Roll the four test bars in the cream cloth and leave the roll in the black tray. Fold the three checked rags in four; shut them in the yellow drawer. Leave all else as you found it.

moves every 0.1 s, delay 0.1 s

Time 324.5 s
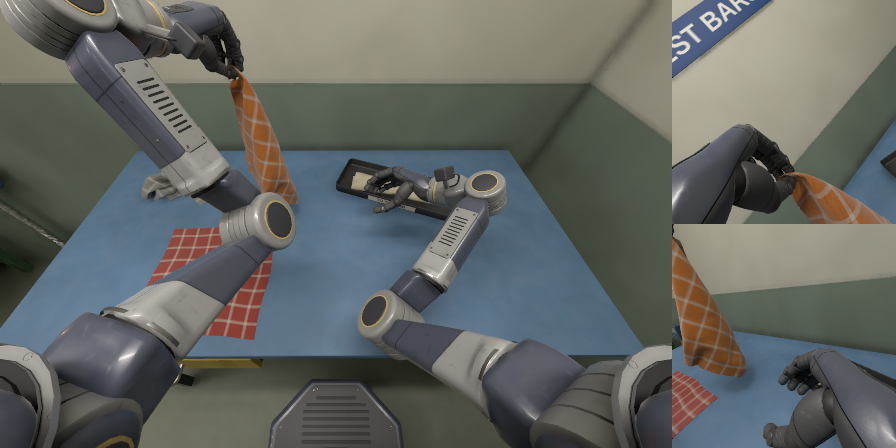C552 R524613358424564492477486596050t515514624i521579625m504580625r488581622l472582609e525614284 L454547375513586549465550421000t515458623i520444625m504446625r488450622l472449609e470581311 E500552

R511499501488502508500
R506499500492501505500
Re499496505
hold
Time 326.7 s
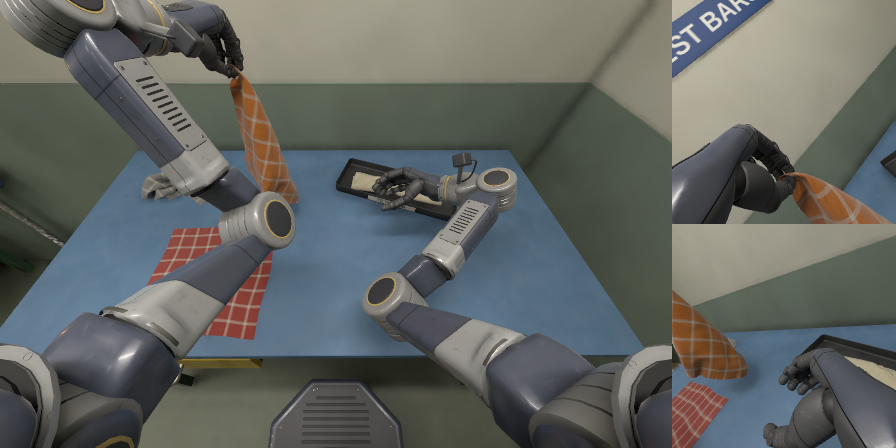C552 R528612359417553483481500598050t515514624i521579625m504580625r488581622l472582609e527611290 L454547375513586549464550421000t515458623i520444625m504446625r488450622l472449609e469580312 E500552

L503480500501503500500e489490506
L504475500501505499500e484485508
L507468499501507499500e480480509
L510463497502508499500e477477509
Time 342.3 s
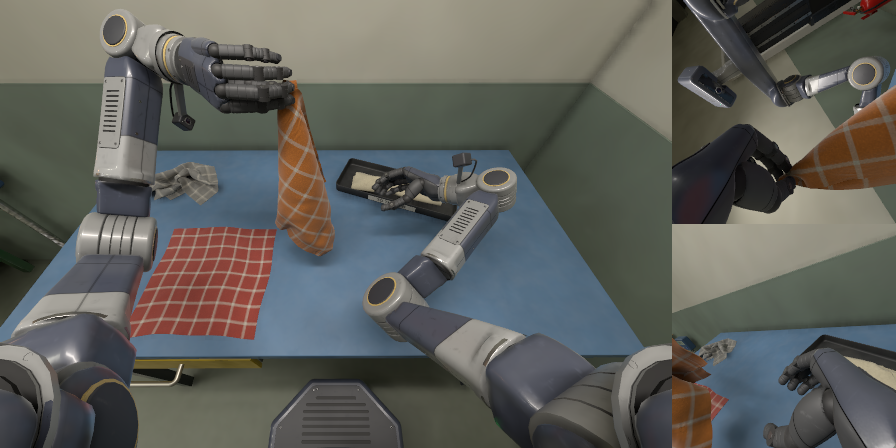C552 R528612359417553483481500598050t515514624i521579625m504580625r488581622l472582609e527611290 L482543343597514519480509598000t516459623i520444625m504446625r488450622l472449609e415584305 E500552

hold
hold
hold
hold
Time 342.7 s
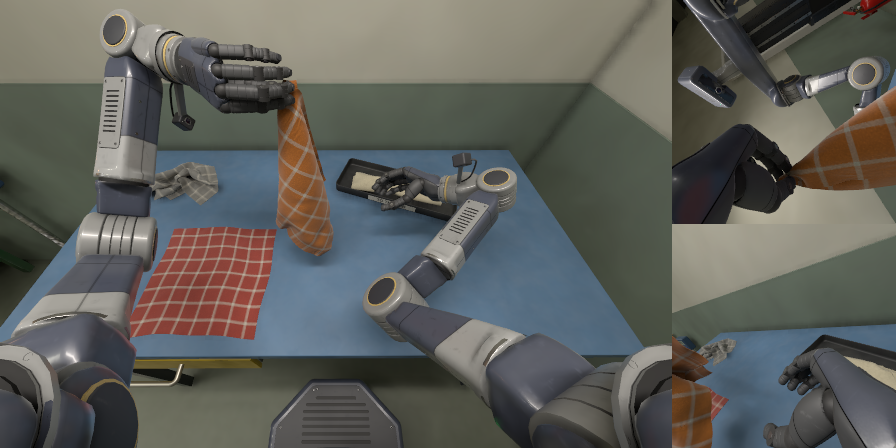C552 R528612359417553483481500598050t515514624i521579625m504580625r488581622l472582609e527611290 L482543343597514519480509598000t516459623i520444625m504446625r488450622l472449609e415584305 E500552

hold
hold
hold
hold
hold
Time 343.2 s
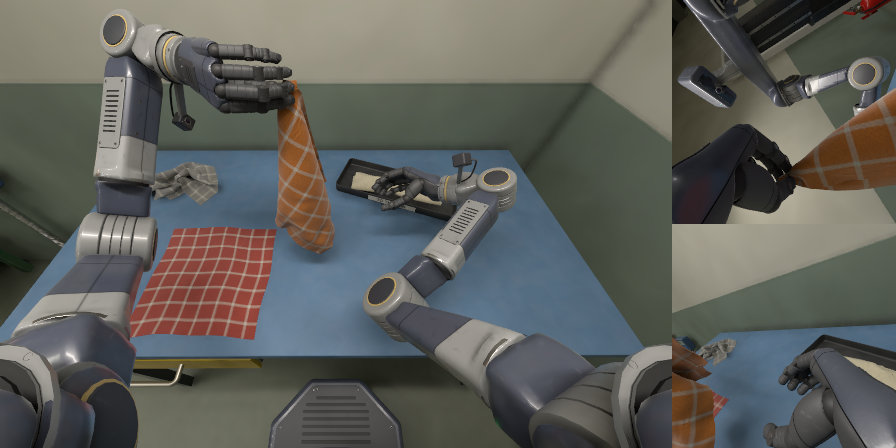C552 R528612359417553483481500598050t515514624i521579625m504580625r488581622l472582609e527611290 L482543343597514519480509598000t516459623i520444625m504446625r488450622l472449609e415584305 E500552

hold
hold
hold
hold
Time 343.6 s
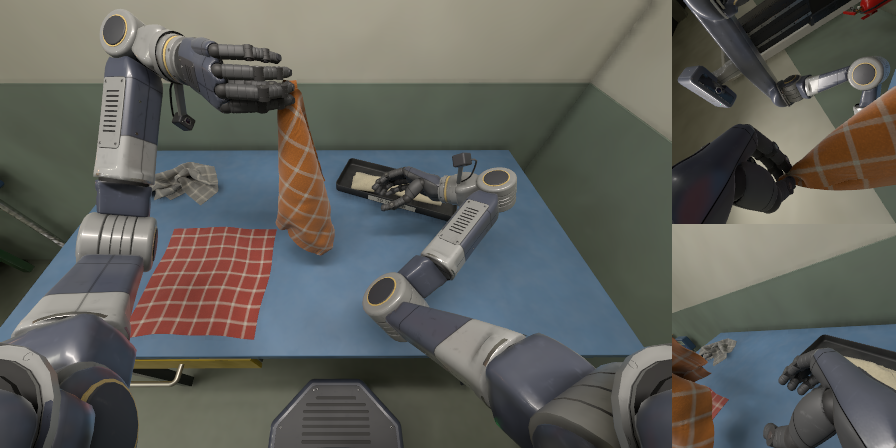C552 R528612359417553483481500598050t515514624i521579625m504580625r488581622l472582609e527611290 L482543343597514519480509598000t516459623i520444625m504446625r488450622l472449609e415584305 E500552

hold
R488498504499497505500t500503500i500499500r500498500l500499500
R476497509497494510500t500507500i500496500m500498500r500497500l500498500
R471496511496493512500t500503500i500498500m500499500l500498500 L500499499
R471496510496493512500t500509499i500495500m500496500r500497500l500497500
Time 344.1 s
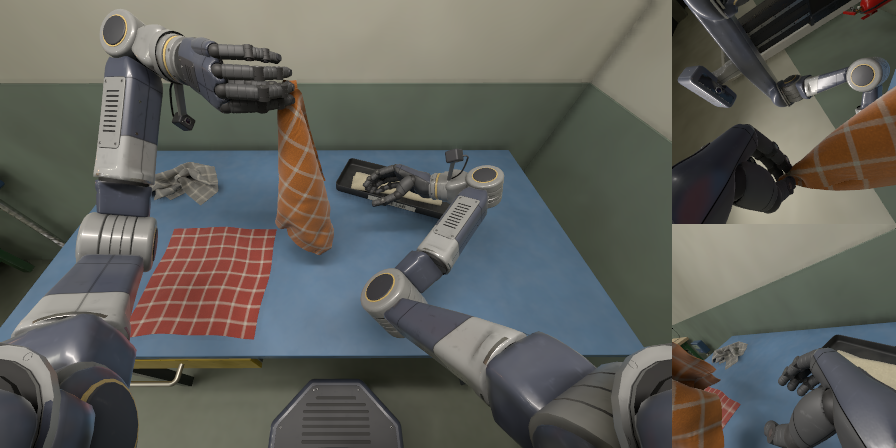C552 R521611362413544477475501597044t515518624i521577625m504579625r488578622l473581609e526609291 L482543343597514519480509598000t516459623i520444625m504446625r488450622l472449609e415584305 E500552

R471496510496492512500t500501500i500499500m500499500l500498500
R471496510496492512500t500506499i500496499m500498499r500498500l500498500
R471496510496493512500t500497500i500501500m500498500e498486510
R471497510496494512500t500498500i500499500m500497500r500498500l500498500e499486511
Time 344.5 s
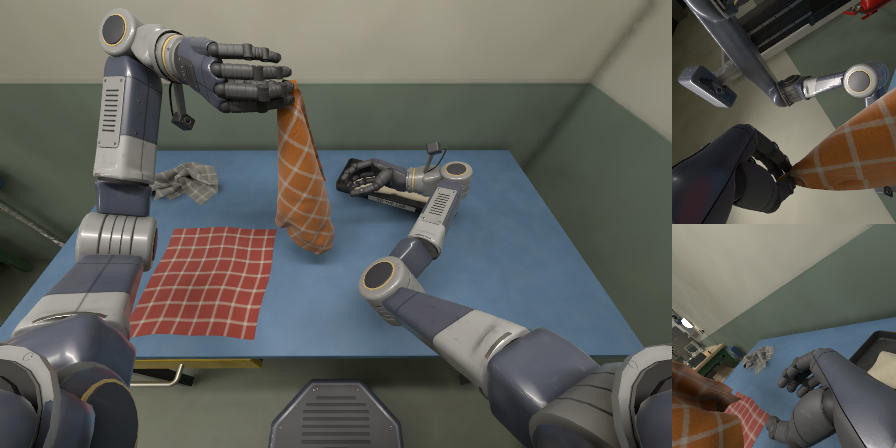C552 R508609366410525463463501593037t515523624i521573625m504576625r488576622l473578609e525605295 L482542343597514519480509598000t516459623i520444625m504446625r488450622l472449609e415584305 E500552

R471497510496493511500t500501500i500499500m500500501l500498500
R474496509496493511500t500499500i500499500m500499500
R484497505t500503500i500498500
R496499500499500502500t500498501i500500501
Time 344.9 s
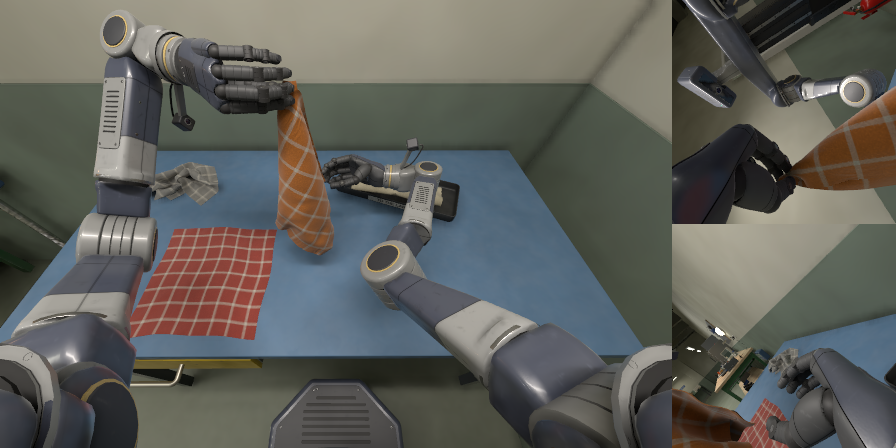C552 R496607370412507453453500588037t515522624i521573625m504575625r488574622l473576609e526599299 L482543343597514519480509597000t516459623i520444625m504446625r488450622l472449609e415584305 E500552

Ri500501500m500499500
R501499498i500501500
hold
hold
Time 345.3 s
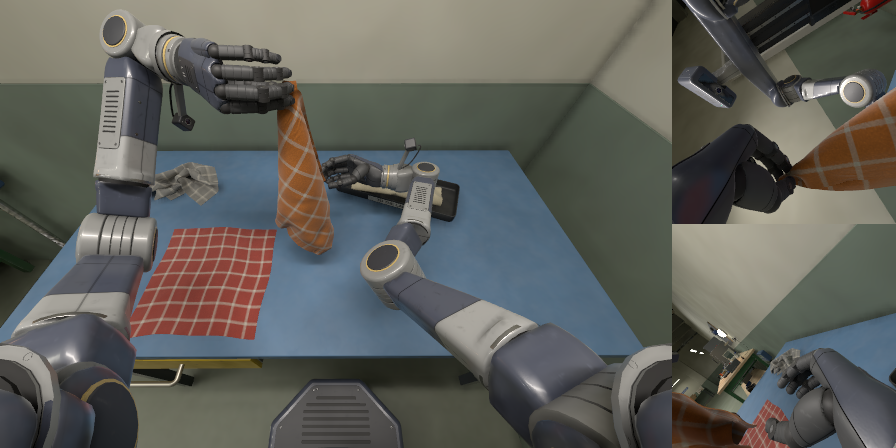C552 R495607370412507453453500588038t515520625i521573625m504573625r488574622l473576609e525599300 L482543343597514519480509598000t516459623i520444625m504446625r488450622l472449609e415584305 E500552

hold
hold
hold
R500498493t500501500i500499500m500499500r500499500l500499500
R498497488500500501500t500502500i500499500m500501500r500498500l500498500
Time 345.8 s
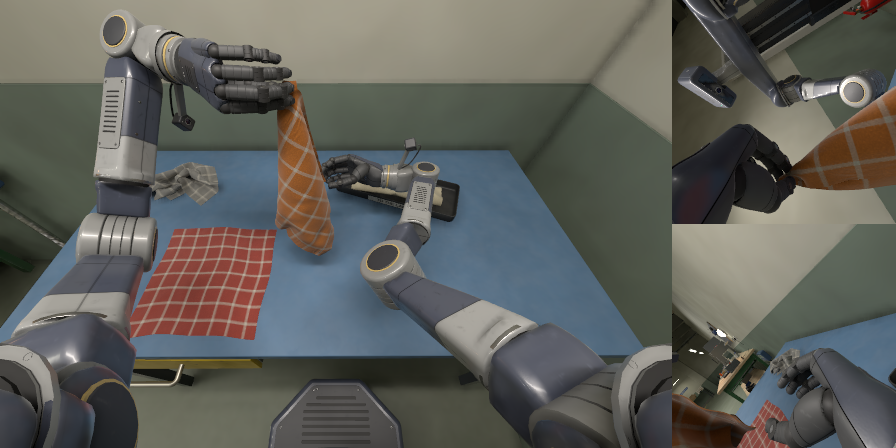C552 R496607370412507454453500588038t515520625i521573625m504573625r488574622l473576609e525599300 L482543343597514519480509598000t516459623i520444625m504446625r488450622l472449609e415584305 E500552

R497496486499501502500t500506499i500498500m500499500
R497497486t500502500i500498500m500497500r500498500l500498500
R496497487t500506499i500497500m500498500
R495498489500500502500t500499500i500499500m500498500
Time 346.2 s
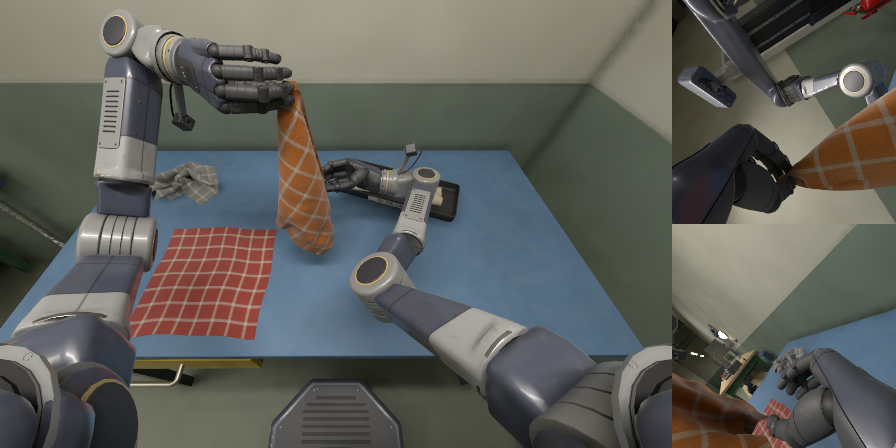C552 R494606364411505454454500589032t515524624i521571625m504571625r488572622l473574609e521602295 L482543343597514519480509598000t516459623i520444625m504446625r488450622l472449609e415584305 E500552

R494499491
R493500491
R492500491
R491499492
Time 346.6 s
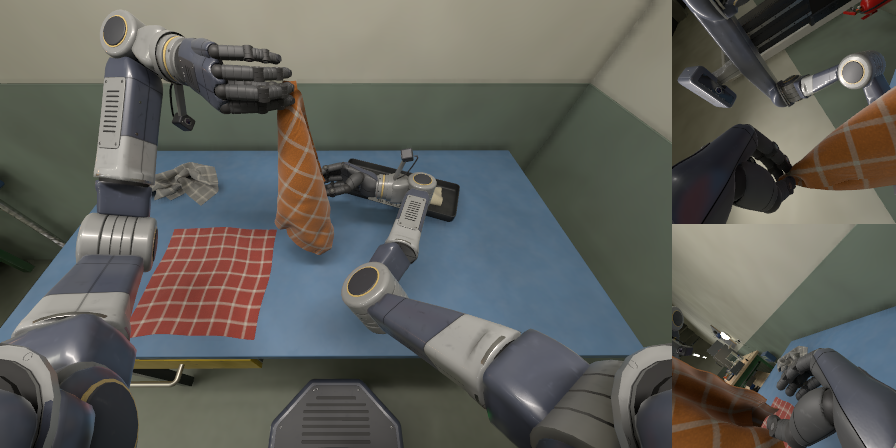C552 R491606361411504455454499589032t515524624i521570625m504570625r488571622l473573609e518604291 L482543343597514519480509598000t516459623i520444625m504446625r488450622l472449609e415584305 E500552

R490499493
R489499494
R494499496
hold
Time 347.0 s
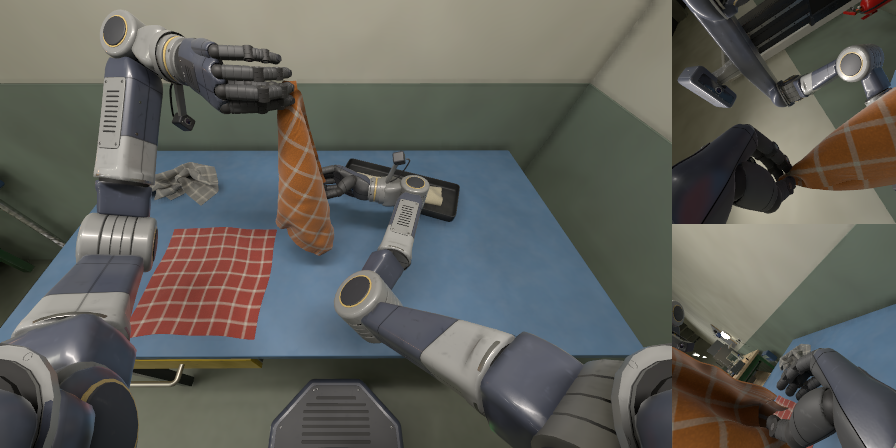C552 R486606358411504454454499589032t515524624i521570625m504570625r488571622l473573609e515605288 L482543343597514519480509598000t516459623i520444625m504446625r488450622l472449609e415584305 E500552

hold
hold
hold
hold
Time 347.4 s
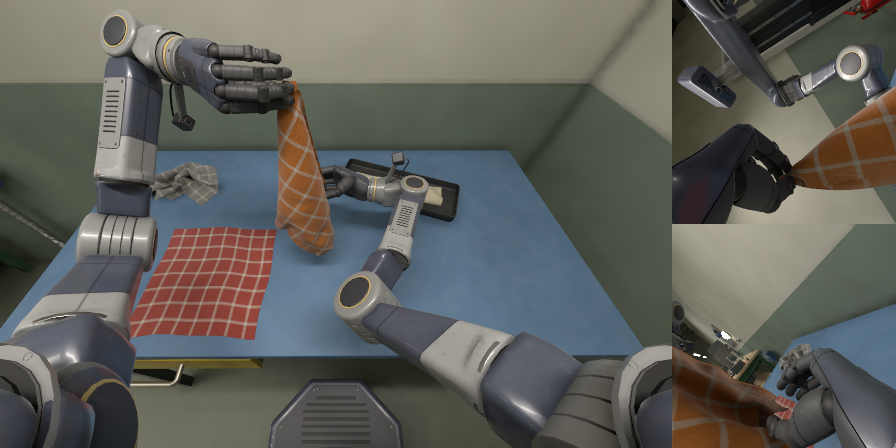C552 R486606358411504454454499589032t515524624i521570625m504570625r488571622l473573609e514605287 L482543343597514519480509598000t516459623i520444625m504446625r488450622l472449609e415584305 E500552

hold
hold
R500499498t500501500i500499500r500495500l500495500
R500499497t500505499i500497499m500499500r500494500l500494500
Rt500503500i500497500m500497500r500496500l500498500
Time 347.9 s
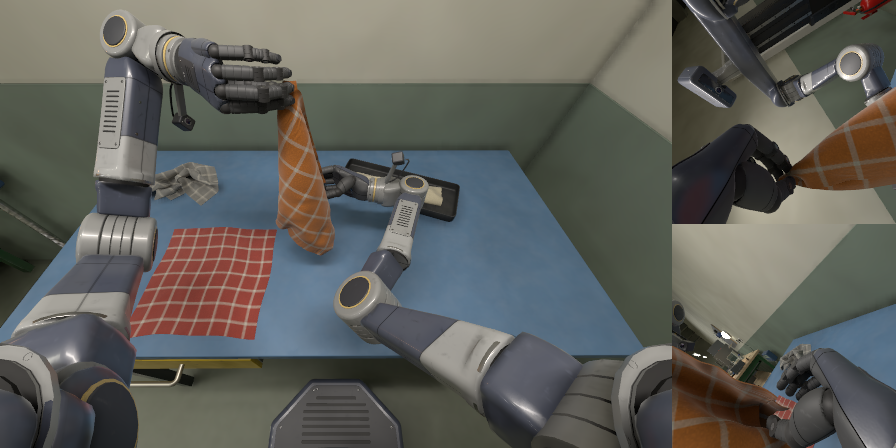C552 R486606358411504454454499589032t515524624i521570625m504570625r488570622l473572609e514605287 L482543343597514519480509598000t516459623i520444625m504446625r488450622l472449609e415584305 E500552

R501500497t500504500i500496500m500495500r500494500l500495500
Rt500506500i500493500m500492500r500494500l500495500
Rt500501500i500499500m499500500r500497500l500496500
R501499498t500506498i500497499m500499499r500498500l500497500
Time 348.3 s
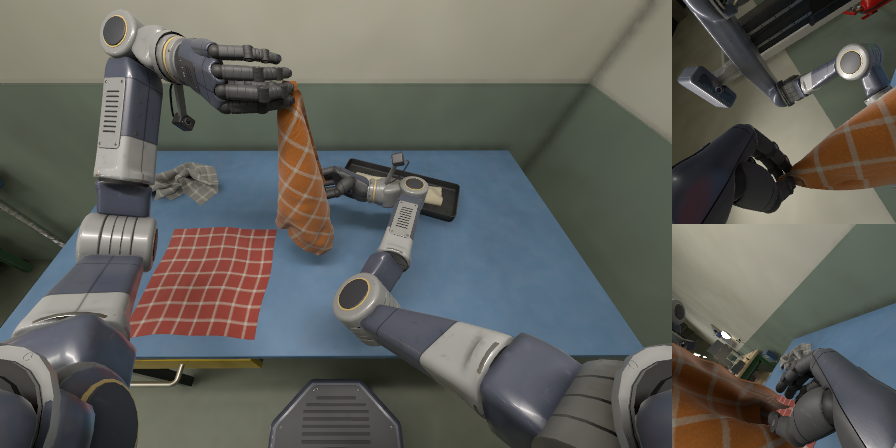C552 R486606358411504454454499589021t515529624i521565625m504565625r488562622l473565609e514605287 L482543343597514519480509598000t516459623i520444625m504446625r488450622l472449609e415584305 E500552

Rt500503500i500496500m500495500r500497500l500496500
Rt500502501i500497501m500496501
Rt500501501i500497500m500496500
Rt500503501i500497500m500497500
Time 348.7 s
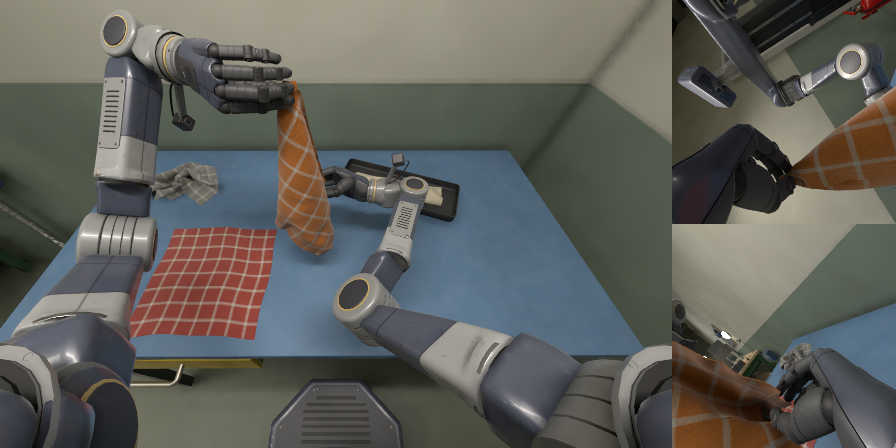C552 R486606357411504454454499589013t515533624i521561625m504561625r488559622l473561609e514605287 L482543343597514519480509598000t516459623i520444625m504446625r488450622l472449609e415584305 E500552

Rt500505499i500497499m500498499
Rt500502500i500498500m500498500
Rt500505498i500498499
Rt500502500i500499500m500498500r500496500l500497500
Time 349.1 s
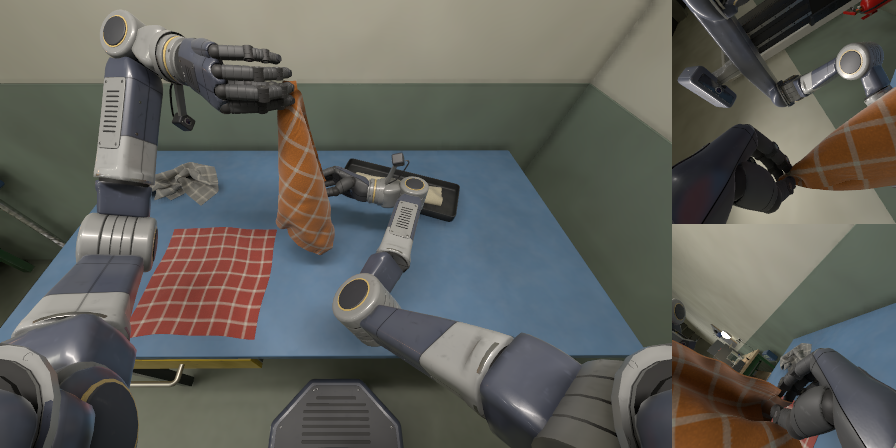C552 R486606357411504454454499589006t515536624i521558625m504558625r488558622l473560609e514605287 L482543343597514519480509598000t516459623i520444625m504446625r488450622l472449609e415584305 E500552

Rt500503500i500497500m500495500r500494500l500495500
Rt500501501i500498501r500494499l500495500
Rt500502500i500497500m500495500r500494499l500495500
Rt500503500i500496500m500495500r500495500l500495500
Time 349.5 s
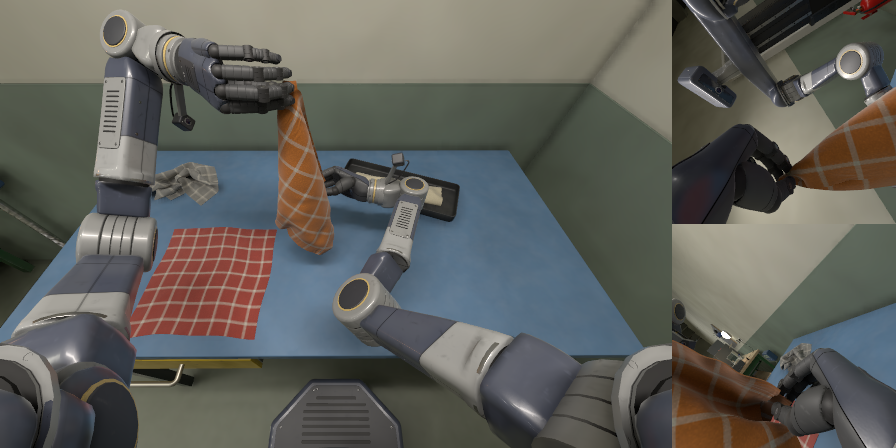C552 R486606357411504454454499589000t515539624i521555625m504553625r488552622l473555609e514605287 L482543343597514519480509598000t516459623i520444625m504446625r488450622l472449609e415584305 E500552

Rt500504500i500495500m500495500r500495500l500495500
Ri500495500m500495500r500497500l500496500
Rt500506500i500493499
Rt500507498i500495498
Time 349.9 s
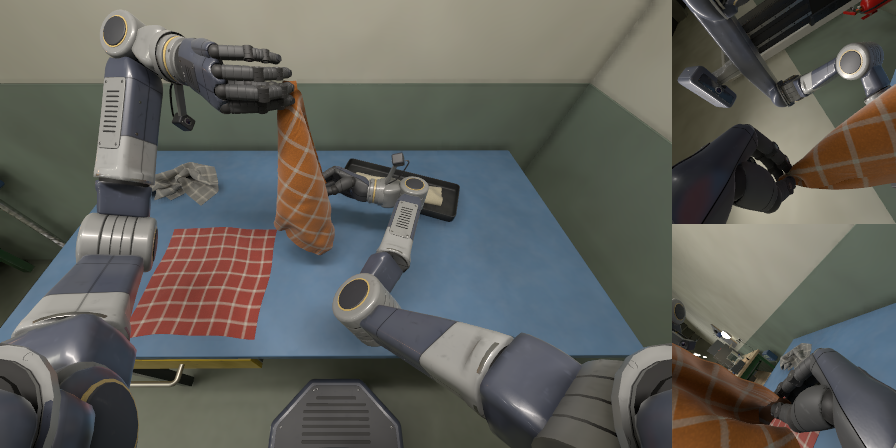C552 R486606357411504454454499589000t515539625i521553626m504550626r488547622l473550610e514605287 L482543343597514519480509598000t516459623i520444625m504446625r488450622l472449609e415584305 E500552

Rt501514495i499492497m501495497
Rt502521492i498488496m501493496
Rt502522491i498488495
Ri499488495
Rt503522492
hold
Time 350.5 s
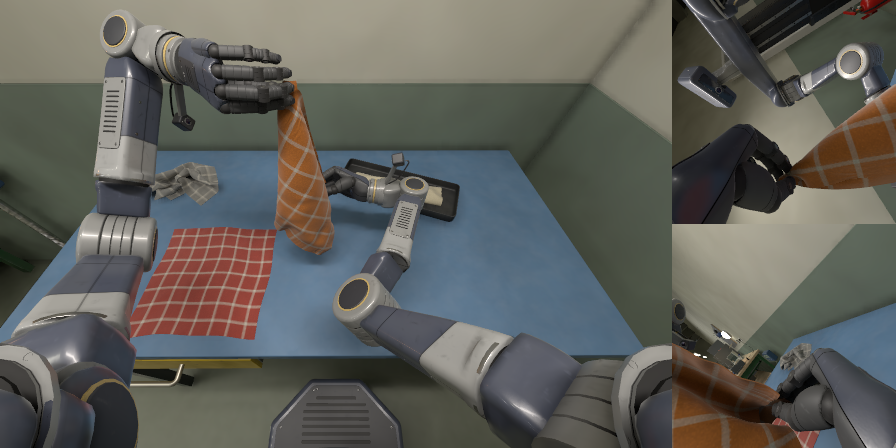C552 R486606357411504454454499589000t514540625i521552626m504549626r488547622l473549609e514605287 L482543343597514519480509598000t516459623i520444625m504446625r488450622l472449609e415584305 E500552

hold
hold
hold
hold
hold
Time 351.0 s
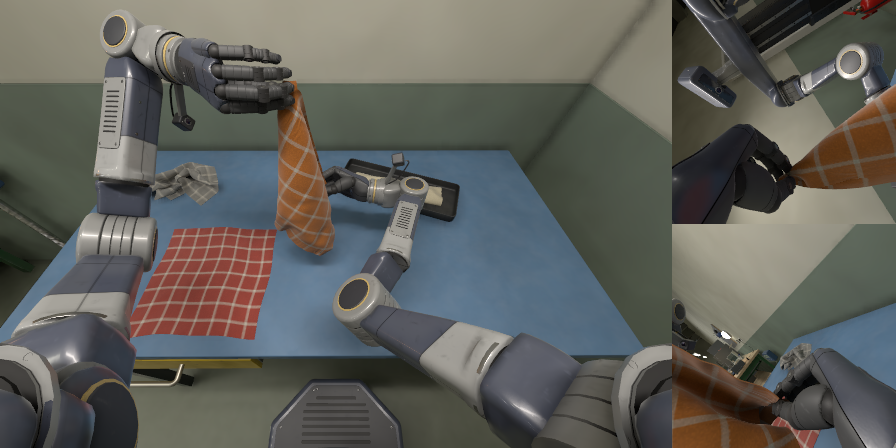C552 R486606357411504454454499589000t514541625i522552626m504550626r488547622l473549609e514605287 L482543343597514519480509598000t516459623i520444625m504446625r488450622l472449609e415584305 E500552

hold
hold
R501499498
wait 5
R512495500502502497500 L497501498
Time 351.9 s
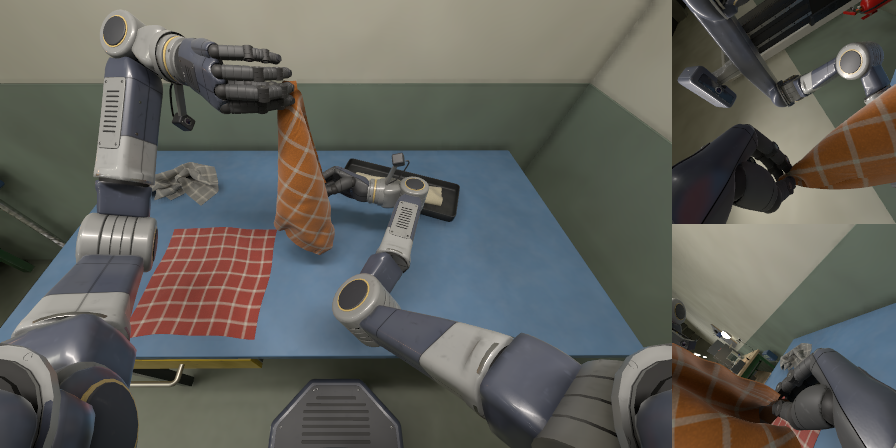C552 R486606357411504454454499589000t514541625i522552626m504550626r488547622l473549609e514605286 L482543343597514519480509598000t516459623i520444625m504446625r488450622l472449609e415584305 E500552

R522490502505503494500 L493503499
R525488503506503493500 L492503499
R524488503506503493500e505495510 L492504499
R522487501506503493500 L492505499
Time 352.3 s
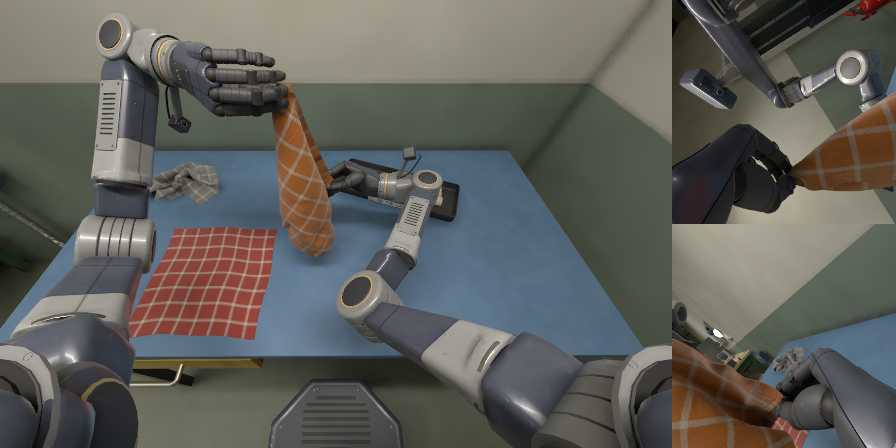C552 R493603359410513458458497591000t514541625i522552626m504550626r488547622l473549609e516605288 L479544343597514519480509598000t516459623i520444625m504446625r488450622l472449609e414585304 E500552

R521486501506503493500 L492505499e495500497
R519485501506503493500 L492505499
R519485500507503493500 L492506499
R517485499507503493500 L492506499
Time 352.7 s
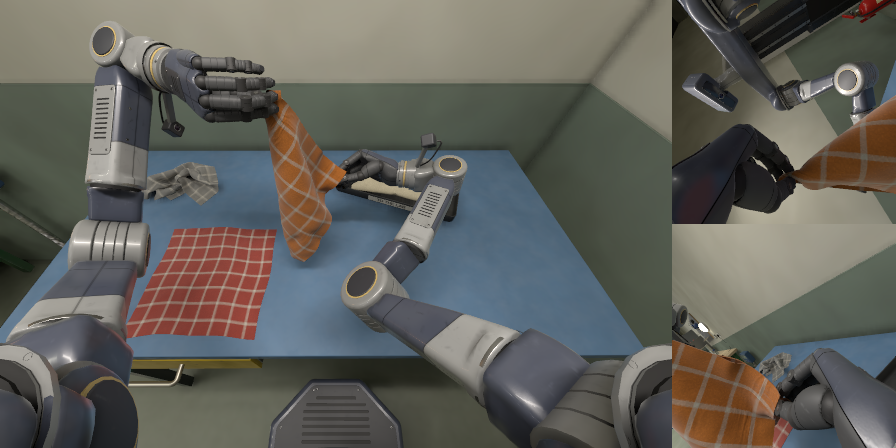C552 R502598360410526464462494592000t514541625i522552626m504550626r488547622l473549609e518603292 L475546343597514519480509598000t516459623i520444625m504446625r488450622l472449609e412586303 E500552

R516484499506503493500 L493506499
R514483498507505492500 L493507499497499500500
R513482497508506490500 L493508499494498500500
R512481496509507490500 L492508499493497499500
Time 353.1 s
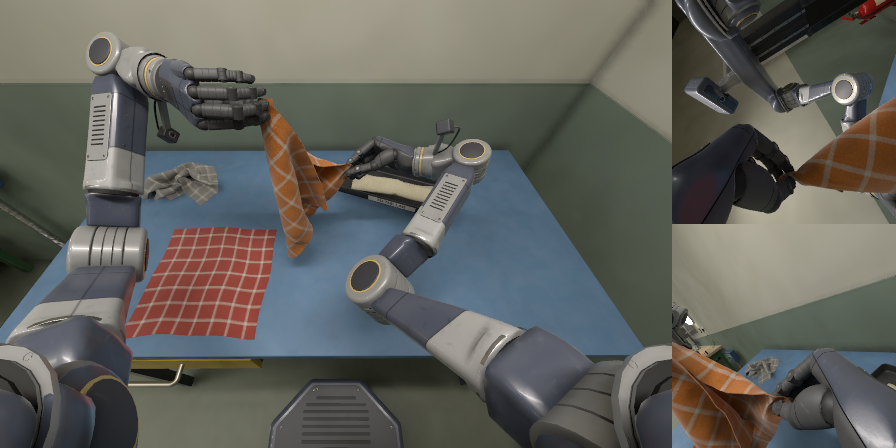C552 R509591360412540473466488593000t514541625i522552626m504549626r488547622l473549609e519602294 L471550343597514519479511597000t516459623i520444625m504446625r488450622l472449609e411588301 E500552

R512480495509507490500 L492508499493497499500
R512480495509507490500 L493509499493497499500
R511480495509507490500 L494510500493497499500
R510479494509507490500 L494511500492497499500
